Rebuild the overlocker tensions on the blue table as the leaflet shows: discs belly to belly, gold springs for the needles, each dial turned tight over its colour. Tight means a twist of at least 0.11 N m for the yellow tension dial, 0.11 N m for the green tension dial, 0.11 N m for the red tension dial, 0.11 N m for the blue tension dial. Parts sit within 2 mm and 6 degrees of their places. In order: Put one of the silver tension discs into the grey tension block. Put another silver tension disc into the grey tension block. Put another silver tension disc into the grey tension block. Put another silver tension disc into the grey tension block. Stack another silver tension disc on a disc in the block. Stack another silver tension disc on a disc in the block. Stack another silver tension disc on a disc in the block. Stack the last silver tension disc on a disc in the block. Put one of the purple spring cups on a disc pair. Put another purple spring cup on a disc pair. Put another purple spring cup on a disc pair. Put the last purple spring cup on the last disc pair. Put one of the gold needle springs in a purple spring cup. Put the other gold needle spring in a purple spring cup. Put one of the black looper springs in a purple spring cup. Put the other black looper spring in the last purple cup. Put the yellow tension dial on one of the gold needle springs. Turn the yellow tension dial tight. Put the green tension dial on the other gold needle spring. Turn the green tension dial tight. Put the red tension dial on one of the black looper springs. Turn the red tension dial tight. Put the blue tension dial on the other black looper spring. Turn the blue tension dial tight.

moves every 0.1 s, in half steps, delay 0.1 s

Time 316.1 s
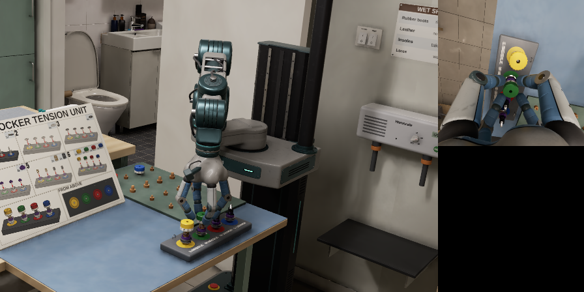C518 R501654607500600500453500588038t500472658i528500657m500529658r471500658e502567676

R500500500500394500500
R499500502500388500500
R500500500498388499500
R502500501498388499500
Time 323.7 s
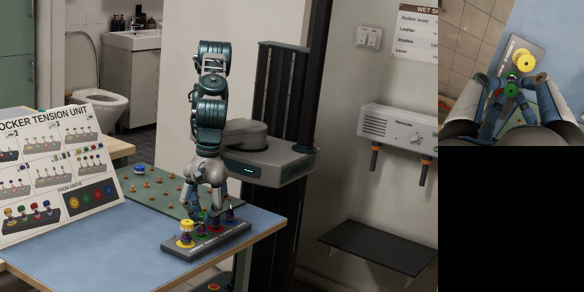C518 R502654607500600500445500584028t500477657i523500657m500523658r476500658e501567676

Rt500496500i505500500m500504500r496500500
Rt500494500i507500500m500507500r495500499
Ri505500500m500505500r495500499
Rt500497500r497500500
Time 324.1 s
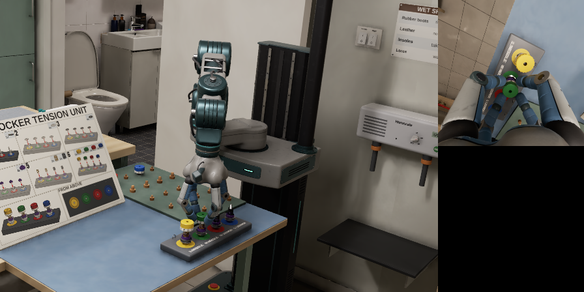C518 R501654607500600500446500584039t500471658i528500657m500529658r471500657e501568676

Rr499500500
R502494501r501500500
R502482501r501500500
R498470509500496500500
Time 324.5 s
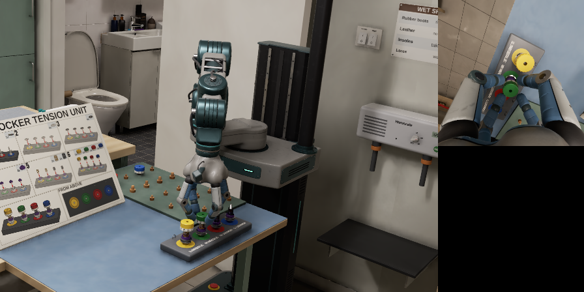C518 R502652607500600500446500584041t500470658i529500657m500530658r470500657e501567677

R493464522500492500500
R485468544500484500500
R478474569500476500500
R472484590500468500500
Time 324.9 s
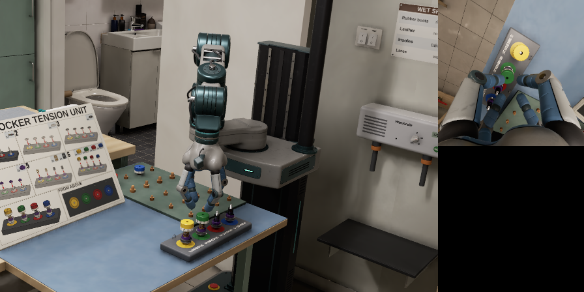C518 R499646616500600499437500577041t500470658i529500657m500530658r470500657e499561686

R469490603500464500500
R466496606503464500500
R463498607503464500500
R459500603503464500500
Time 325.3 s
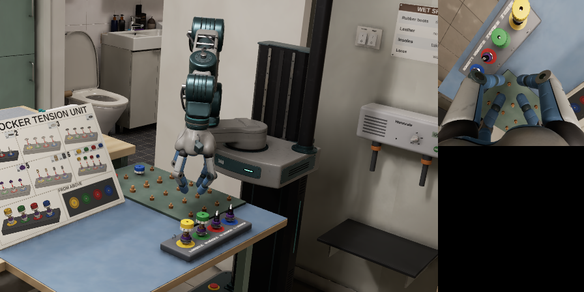C518 R492645637500600499419500559041t500470658i529500657m500530658r470500658e494553705

R454500602501464498500
R447500598501464498500
R439500595503464500500
R434500588503464500500
